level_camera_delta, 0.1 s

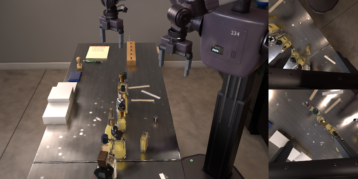R -108 528 1239, -1 100 -1, 78 -1 -62, 103. L 154 508 944, -2 100 0, 76 2 -65, 106. Camera 855, 0 54 84, 100 0 0

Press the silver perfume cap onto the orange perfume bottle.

R513503470495473503460 L499509507503485507460
